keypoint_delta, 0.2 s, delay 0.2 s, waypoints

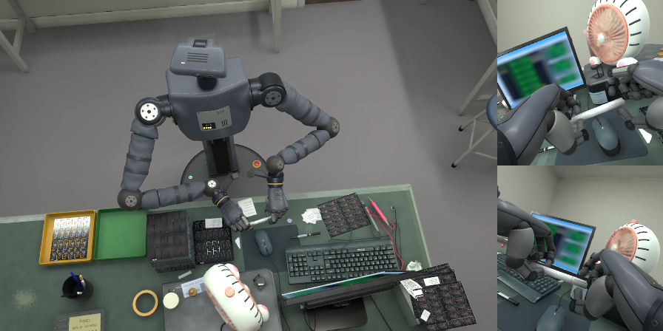R -37 1630 530, 64 63 -45, 22 -71 -67, 13, tips 17 27 107, 17 67 108, 6 44 74, -10 40 66, -21 40 59. L 30 1631 556, -23 86 -45, -31 38 87, 1, tips 17 -34 106, 19 -56 108, 7 -44 63, -10 -42 56, -22 -42 51. Base. Camera 2531, -3 90 44, 100 3 0

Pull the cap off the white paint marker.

R500499499502497498499507507t500505500i501493500m500500500r500500499l499500500 L500500500502499496499503503t501495497i501506497m500500500r500500500l500500500 B500500500
